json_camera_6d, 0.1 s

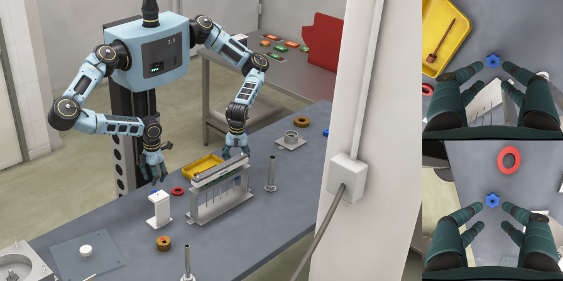R -215 141 2015, 0 85 53, 65 40 -64, 29, tips 19 -23 131, 19 22 131, -19 22 131, -19 -23 131. L 96 79 2120, -1 85 53, 100 5 -5, 28, tips 19 22 131, 19 -22 131, -19 -22 131, -19 23 131. Base. Camera 1269, 0 -85 -52
{"right": {"position": [-0.215, 0.141, 2.015], "rotation": [0.759, -0.340, 0.555, 0.651, 0.403, -0.644], "gripper": 0.029, "thumb": [0.019, -0.023, 0.131], "index": [0.019, 0.022, 0.131], "middle": [-0.019, 0.022, 0.131], "ring": [-0.019, -0.023, 0.131]}, "left": {"position": [0.096, 0.079, 2.120], "rotation": [0.067, -0.526, 0.848, 0.998, 0.047, -0.049], "gripper": 0.028, "thumb": [0.019, 0.022, 0.131], "index": [0.019, -0.022, 0.131], "middle": [-0.019, -0.022, 0.131], "ring": [-0.019, 0.023, 0.131]}, "base": [0.000, 0.000, 0.000]}

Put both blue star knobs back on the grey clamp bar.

{"right": {"position": [-0.216, 0.164, 2.030], "rotation": [0.759, -0.342, 0.554, 0.651, 0.397, -0.647], "gripper": 0.029, "thumb": [0.019, -0.022, 0.131], "index": [0.019, 0.023, 0.132], "middle": [-0.019, 0.022, 0.131], "ring": [-0.019, -0.023, 0.131]}, "left": {"position": [0.096, 0.101, 2.135], "rotation": [0.061, -0.523, 0.850, 0.998, 0.039, -0.047], "gripper": 0.028, "thumb": [0.018, 0.023, 0.131], "index": [0.019, -0.022, 0.131], "middle": [-0.019, -0.023, 0.132], "ring": [-0.019, 0.023, 0.131]}, "base": [0.000, 0.000, 0.000]}
